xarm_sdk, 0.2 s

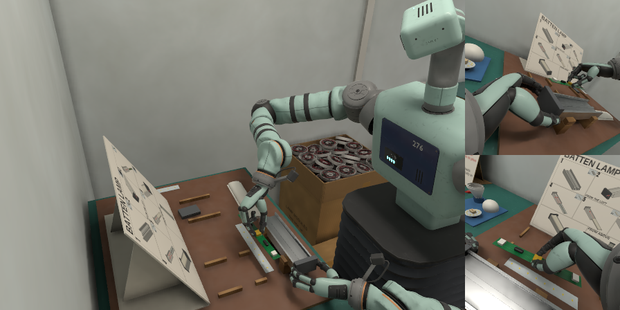R 480 -50 910, -6 44 -90, 100 9 -2, 3, tips 13 27 104, 13 49 106, 5 37 55. L 403 74 876, 6 -97 -25, -100 -5 -2, 54, tips 13 -6 105, 17 -73 105, 4 -73 105. Base. Camera 768 602 1532, -28 -82 -49, -95 32 0
right.set_servo_cartesian([480.5, -49.6, 909.7, -178.5, -26.4, 94.7])
right.set_gripper_position(36)
right.move_thumb(13.0, 27.1, 104.5)
right.move_index(13.2, 49.2, 105.6)
right.move_middle(5.4, 36.9, 55.2)
left.set_servo_cartesian([403.1, 74.2, 876.1, -175.0, -75.7, -91.8])
left.set_gripper_position(569)
left.move_thumb(13.2, -6.1, 104.6)
left.move_index(16.6, -72.6, 105.4)
left.move_middle(4.0, -72.8, 105.1)
base.move(0.0, 0.0, 0.0)

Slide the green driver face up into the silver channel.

right.set_servo_cartesian([473.2, -84.9, 927.3, -178.4, -26.4, 96.7])
right.set_gripper_position(0)
right.move_thumb(15.0, 39.1, 100.5)
right.move_index(15.2, 37.2, 100.6)
right.move_middle(5.4, 36.9, 53.7)
left.set_servo_cartesian([403.3, 74.2, 875.8, -175.1, -75.6, -91.9])
left.set_gripper_position(405)
left.move_thumb(13.2, -38.2, 98.6)
left.move_index(16.2, -51.7, 103.2)
left.move_middle(4.2, -61.2, 103.2)
